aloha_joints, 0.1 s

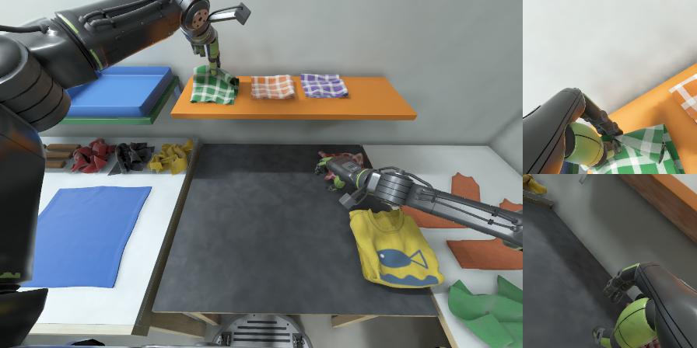R joints 61 64 -84 113 23 -28 56, 520 -197 108, 34 17 -93, 82 43 37, 39, tips 15 20 124, 23 74 125, 6 74 125, -9 41 66, -21 39 60. L joints 109 20 -99 59 69 -63 51, 716 146 370, 21 3 -98, -97 -10 -21, 0, tips 12 -35 125, 23 -49 125, 6 -52 126, -10 -43 56, -22 -42 51. Torso joints 463. Base. Camera 102 0 609, 66 1 -75, 2 -100 0
[1.902, 0.353, -1.724, 1.029, 1.210, -1.106, 0.893, 0.00, 0.012, -0.035, 0.125, 0.023, -0.049, 0.125, 0.006, -0.052, 0.126, -0.010, -0.043, 0.056, -0.022, -0.042, 0.051, 1.066, 1.111, -1.470, 1.969, 0.394, -0.486, 0.977, 0.41, 0.015, 0.020, 0.124, 0.023, 0.074, 0.125, 0.006, 0.074, 0.125, -0.009, 0.041, 0.066, -0.021, 0.039, 0.060, 0.463, 0.000, 0.000, 0.000]

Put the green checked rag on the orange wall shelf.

[1.878, 0.342, -1.732, 1.009, 1.167, -1.060, 0.917, 0.01, 0.017, -0.061, 0.116, 0.020, -0.037, 0.120, 0.005, -0.041, 0.120, -0.010, -0.043, 0.056, -0.022, -0.042, 0.051, 1.066, 1.111, -1.470, 1.969, 0.394, -0.486, 0.977, 0.41, 0.015, 0.019, 0.124, 0.023, 0.074, 0.125, 0.006, 0.074, 0.125, -0.009, 0.041, 0.066, -0.022, 0.039, 0.060, 0.463, 0.000, 0.000, 0.000]
